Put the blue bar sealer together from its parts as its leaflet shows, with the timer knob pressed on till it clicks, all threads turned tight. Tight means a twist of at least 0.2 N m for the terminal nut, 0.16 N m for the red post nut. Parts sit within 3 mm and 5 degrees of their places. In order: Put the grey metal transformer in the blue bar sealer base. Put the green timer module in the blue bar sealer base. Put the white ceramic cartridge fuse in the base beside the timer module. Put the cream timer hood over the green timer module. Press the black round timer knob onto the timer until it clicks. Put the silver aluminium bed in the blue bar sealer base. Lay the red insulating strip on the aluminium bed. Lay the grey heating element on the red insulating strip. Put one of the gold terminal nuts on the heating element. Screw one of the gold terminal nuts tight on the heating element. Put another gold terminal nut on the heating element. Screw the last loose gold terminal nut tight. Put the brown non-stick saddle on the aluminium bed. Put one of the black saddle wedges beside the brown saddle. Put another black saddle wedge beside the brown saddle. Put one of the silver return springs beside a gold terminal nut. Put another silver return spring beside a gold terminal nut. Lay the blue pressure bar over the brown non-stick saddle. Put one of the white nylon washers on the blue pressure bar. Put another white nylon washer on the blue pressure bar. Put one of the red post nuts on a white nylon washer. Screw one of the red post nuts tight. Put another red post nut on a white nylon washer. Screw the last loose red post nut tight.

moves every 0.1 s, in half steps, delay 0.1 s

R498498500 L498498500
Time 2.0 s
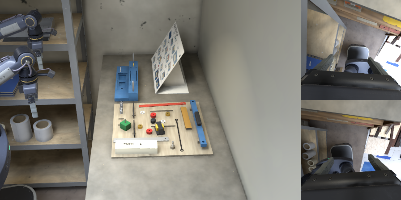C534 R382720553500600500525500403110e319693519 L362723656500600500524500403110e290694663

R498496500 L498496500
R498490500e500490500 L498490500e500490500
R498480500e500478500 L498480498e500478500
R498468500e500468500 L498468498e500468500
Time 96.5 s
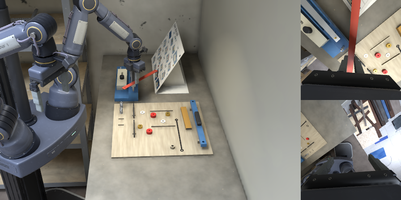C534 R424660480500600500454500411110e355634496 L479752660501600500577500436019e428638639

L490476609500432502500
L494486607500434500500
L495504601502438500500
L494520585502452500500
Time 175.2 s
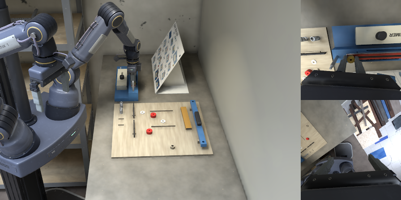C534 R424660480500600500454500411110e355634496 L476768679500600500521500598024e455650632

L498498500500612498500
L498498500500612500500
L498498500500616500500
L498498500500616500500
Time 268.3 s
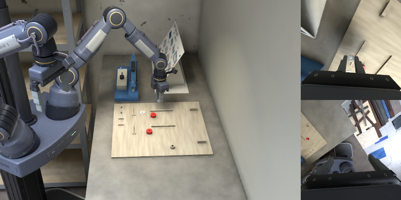C534 R424660480500600500454500411110e355633496 L511772648500600500541500409023e457657644

L473472628502514500500e466504551
L471470628502514500500
L467472627500516500500
L465472623500516500500
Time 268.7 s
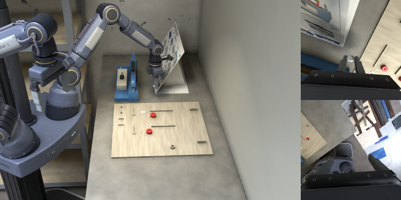C534 R424660480500600500454500411110e355634496 L506767675500600500531500405023e449657655

L461472623502516500500
L457472622500514500500
L453472622500514500500
L449472618500516500500
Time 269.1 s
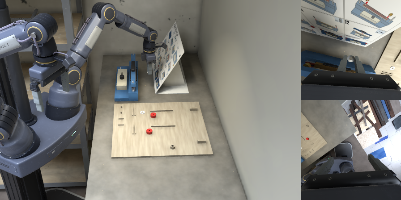C534 R424660480500600500454500411110e355634496 L498761702500600500519500402023e444660663

L443472619502516500500
L438472617502514500500
L440472613502514500500
L442474611500512500500
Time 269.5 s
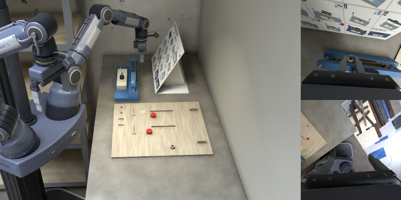C534 R424660480500600500454500411110e355634496 L486755726500600500509500400023e439665672

L449480596500508498500
L463500569
L477514538502502500500
L491514515
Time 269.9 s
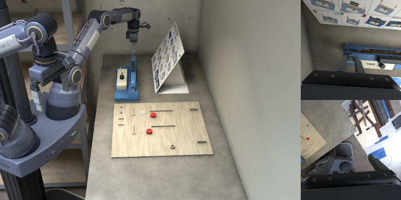C534 R424660481500600500454500411110e355634496 L475752747501600499502499400023e436676681

L496504504
hold
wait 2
L498500498
L498502498
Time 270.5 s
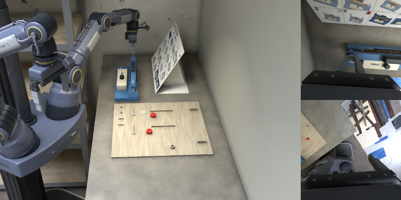C534 R424660480500600500454500411110e355634496 L474754749500600500502500400023e436679682

L498506498
L498508498
L498508498
L498506500
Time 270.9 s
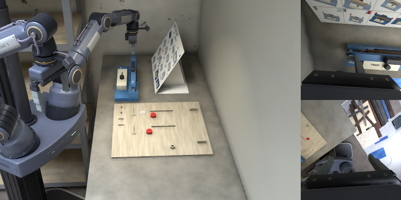C534 R424660480500600500454500411110e355634496 L474756748500600500502500400023e436679682

L498506500
L498508498
L498508498
L498506498
